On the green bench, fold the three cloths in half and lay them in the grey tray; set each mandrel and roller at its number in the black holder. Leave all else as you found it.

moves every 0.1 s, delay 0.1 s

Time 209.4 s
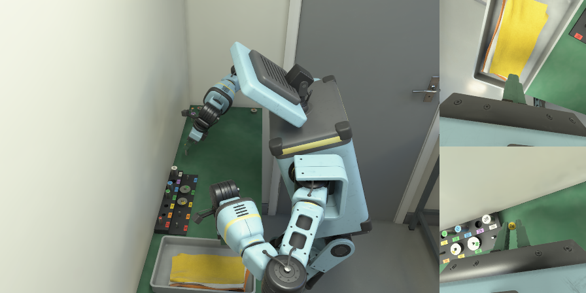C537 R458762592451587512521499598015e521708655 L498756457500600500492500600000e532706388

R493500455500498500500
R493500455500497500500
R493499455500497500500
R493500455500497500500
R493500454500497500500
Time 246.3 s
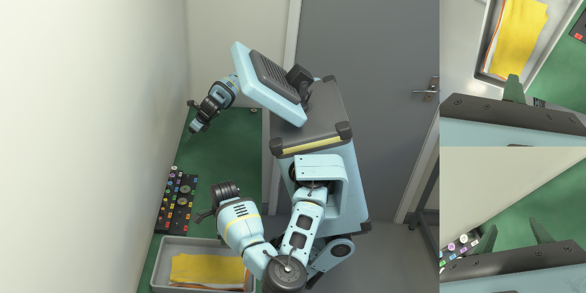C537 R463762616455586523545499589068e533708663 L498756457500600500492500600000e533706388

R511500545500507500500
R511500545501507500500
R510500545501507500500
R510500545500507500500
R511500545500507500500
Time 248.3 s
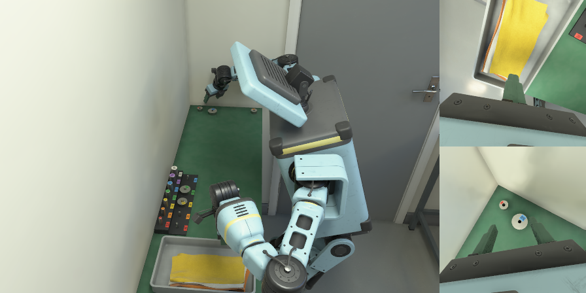C537 R487769707471586542581499559068e577706674 L498756457500600500492500600000e532706388

R502518511500503500500
R502515508
R501508504
hold
hold
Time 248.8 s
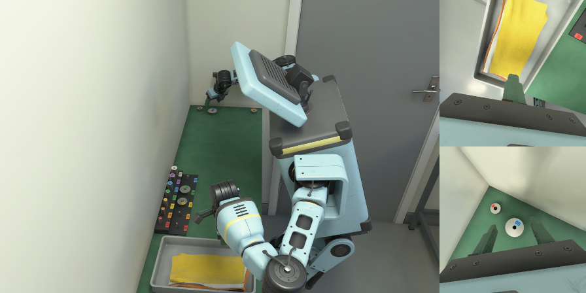C537 R488776711472586542583499556068e575707674 L498756457500600500492500600000e532706388

hold
hold
hold
R499500500
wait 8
R500506500
R500512499
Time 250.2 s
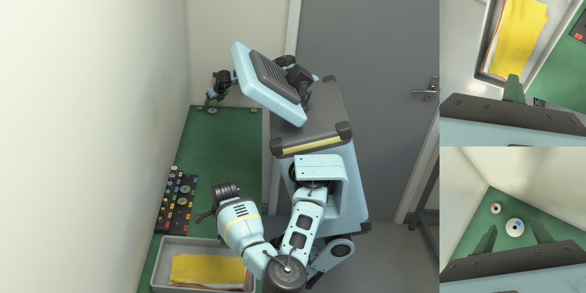C537 R487776711472586542583499556068e575707674 L498756457500600500492500600000e532706388

R500515499
R500516499
R500516499
R500515500
R500513500
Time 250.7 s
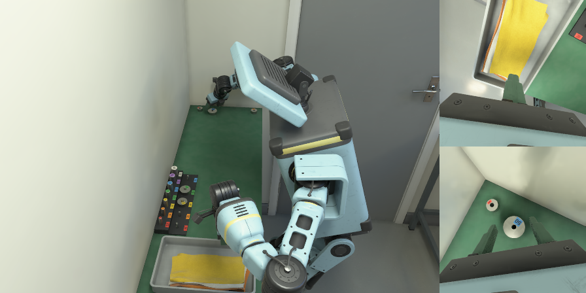C537 R487784711472586542583499556068e573709674 L498756457500600500492500600000e532706388

R500511500
R500506500
hold
hold
hold
R500500500500500500486
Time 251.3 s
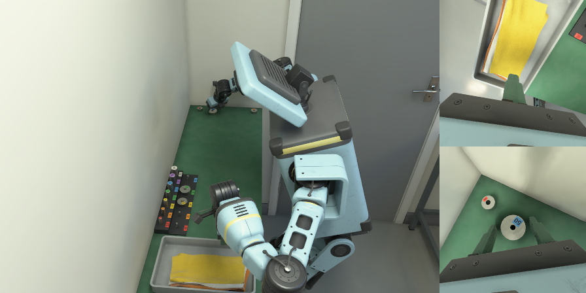C537 R487788711472586543583499556068e571710674 L498756457500600500492500600000e532706388

hold
hold
hold
R500500500500500500460
R500500500500500500460
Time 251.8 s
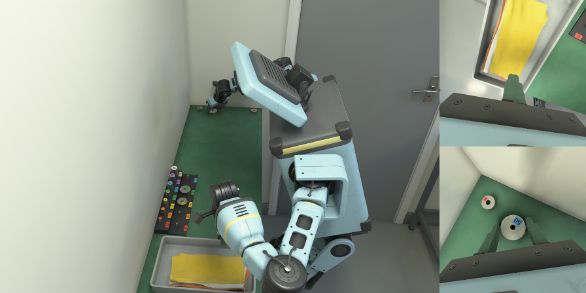C537 R487788711472586543583499556049e571710674 L498756457500600500492500600000e532706388

R500500500500500500490
R500500500500500500490
R500500500500500500490
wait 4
R500495500
R501490499
R501486497
R500484493
R499481488500499500500
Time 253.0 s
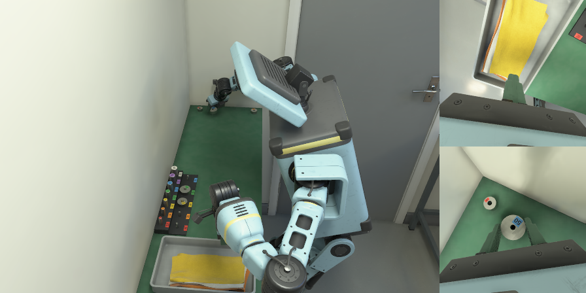C537 R488785710472586542583499556049e573709674 L498756457500600500492500600000e532706388

R497481483500497500500
R496482478500495500500
R495483473500494500500
R494486466500492500500
R493490461500491500500
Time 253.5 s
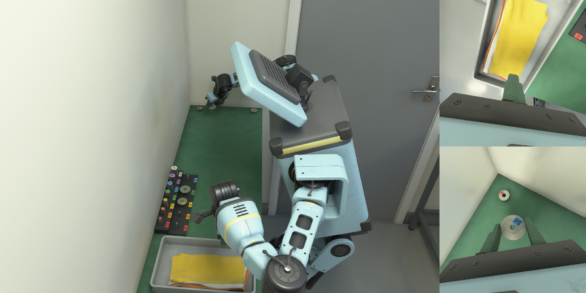C537 R485775698469586540578499563049e576707674 L498756457500600500492500600000e532706388

R492494458500491500500
R491496455500490500500
R491497454500490500500
R491497453500490499500
R491497453500490499500
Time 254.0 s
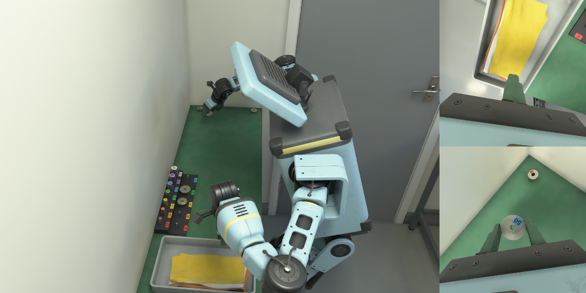C537 R481772676462586535567499575049e574707674 L498756457500600500492500600000e532706388

R491497453500490500500
R492497453500490500500
R492497453500490500500e478503497
R492497453500490500500e476503496
R491496453500490500500e474504495
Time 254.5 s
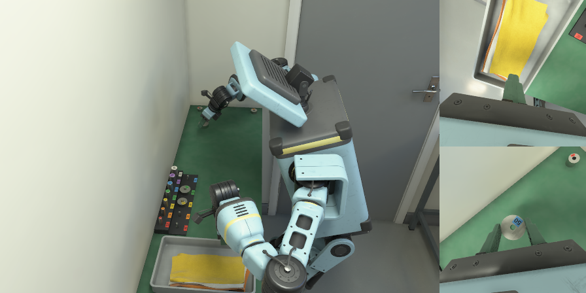C537 R475771648457586526549498587049e561710673 L498756457500600500492500600000e532706388

R492498453499490500500e472504493
R492498453499490500500e471505492
R493498453500491500500
R493499453500492500500
R493500453500492500500
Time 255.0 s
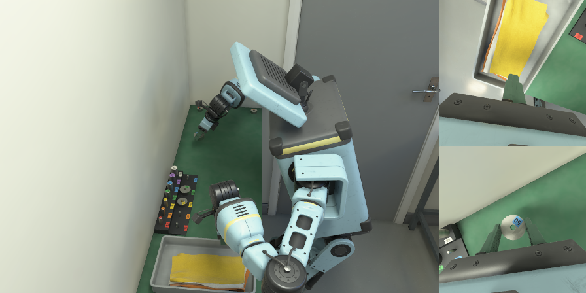C537 R471770624453586518534499594049e548713670 L498756457500600500492500600000e532706388

R493501453500492500500
R493500453500492500500
R493500453500492500500
R493501454500493500500
R494503456499493500500
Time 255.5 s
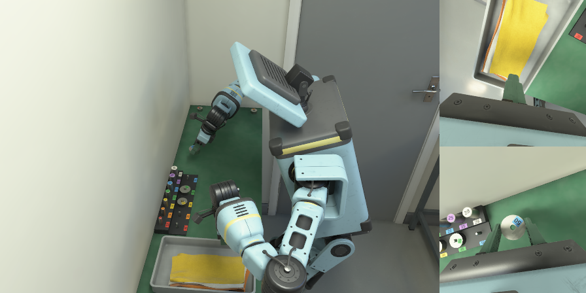C537 R466770598451586511520498598049e529718659 L498756457500600500492500600000e532706388

R493504460499494500500e473504475
R493506465500496500500
R493508471500498500500
R494512477
R494512485
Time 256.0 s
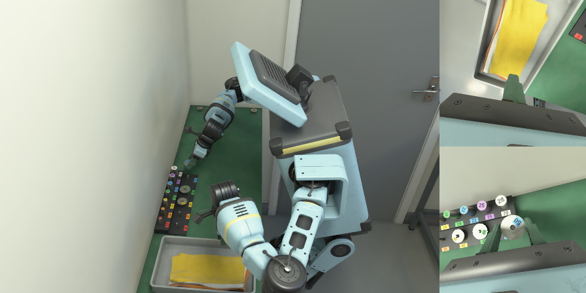C537 R461774576450587507511499599049e513722644 L498756457500600500492500600000e532706388

R496512491
R498510495
R499508498
R499505500
hold
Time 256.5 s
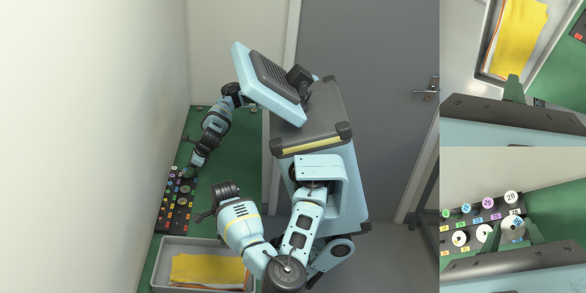C537 R459780573450587507511499599049e512725641 L498756457500600500492500600000e532706388

hold
hold
hold
hold
R501498500
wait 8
R500501500
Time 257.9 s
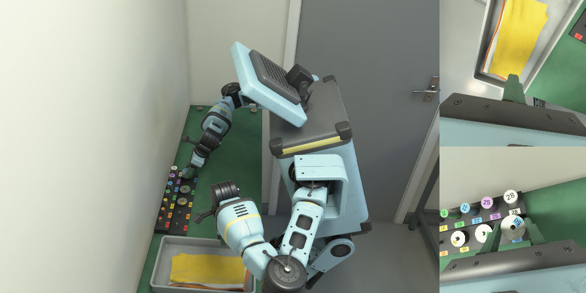C537 R460780573450587506511499599049e512725641 L498756457500600500492500600000e532706388

R500503500
R500504500
R500503500
R501502500
R500502500
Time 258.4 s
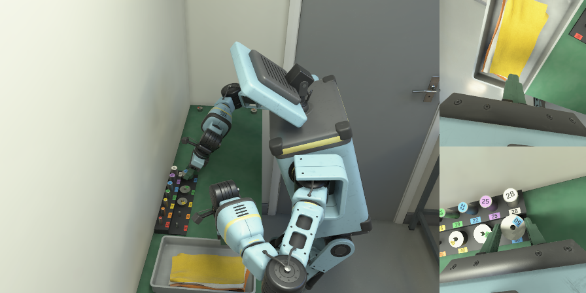C537 R460782573450587506511499599049e512726641 L498756457500600500492500600000e532706388

R500502500
R500502500
R500502500
R500502501
hold
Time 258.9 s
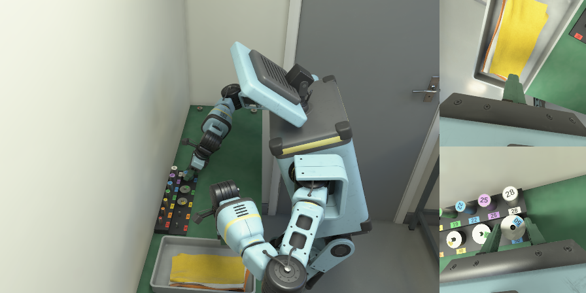C537 R460783573450587506511499599049e512727641 L498756457500600500492500600000e532706388

hold
R500501500
R500503500
R500504500
R500504501
R500505501
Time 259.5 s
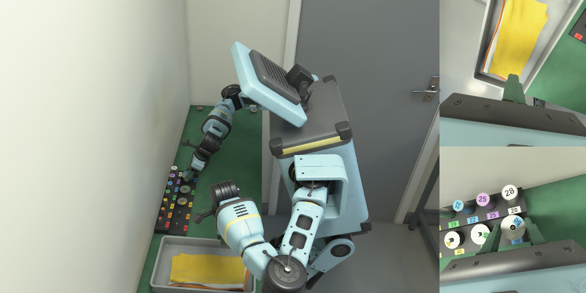C537 R460785573450587506511499599049e512728641 L498756457500600500492500600000e532706388

R500505500
R500504500
R500503500
hold
hold
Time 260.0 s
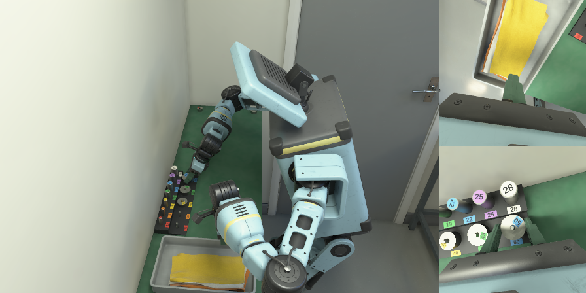C537 R460787573450586506511499599049e512729640 L498756457500600500492500600000e532706388

R500501501500500500510
hold
hold
hold
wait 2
R500494500
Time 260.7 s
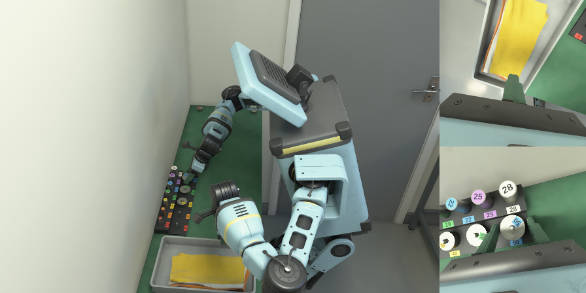C537 R460787573450586506511499599059e512729641 L498756457500600500492500600000e532706388

R500488500
R500484501
R502482504
R503479509500502500500
R504478513500504500500
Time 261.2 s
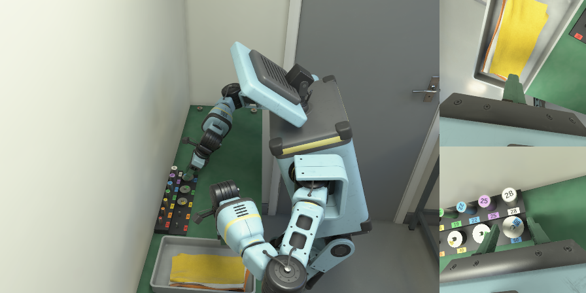C537 R460780574450586507511499599059e513724643 L498756457500600500492500600000e532706388

R506480519500505500500
R506482526501506500500
R505487533501507500500
R504492537500507499497
R502495541500506500500
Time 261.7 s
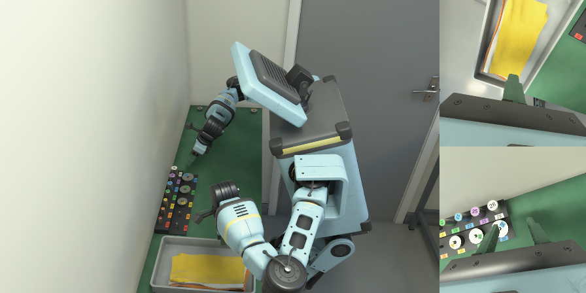C537 R463771586451586512521498598059e518720650 L498756457500600500492500600000e532706388

R501498544500506500500
R502500545500507500500
R501500546500507500500
R501500546500507500500
R501500546500507500500
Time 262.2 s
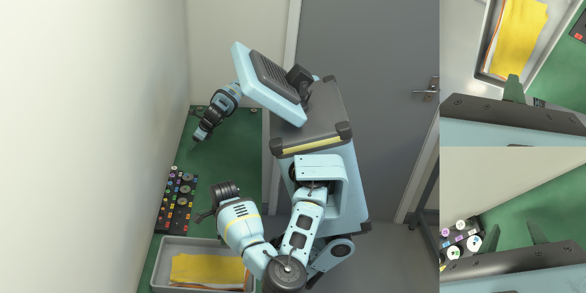C537 R465769612453586518534499594056e537716665 L498756457500600500492500600000e533706388

R501500545500506500500e527490514
R501500545500506500497
R501499546500507501500
R502500546500507500500
R501500546501507500500
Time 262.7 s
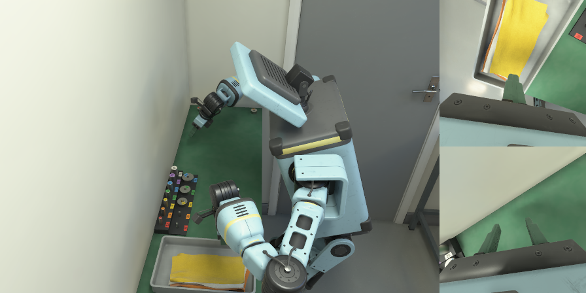C537 R466769635455586523545499590053e549713670 L498756457500600500492500600000e532706388

R501499546501507501500
R501499546500507500500
R501500545500507500497
R501500545500506500500
R502500546500506500500
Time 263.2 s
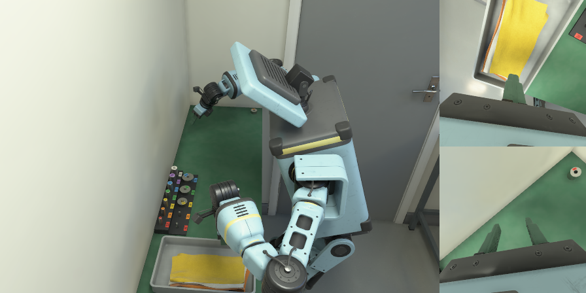C537 R467769663459586530557499582050e561710673 L498756457500600500492500600000e532706388

R501499546500507501500
R501500546500507501500
R502500545501506500500
R502500545501507500500
R501500544500507500500
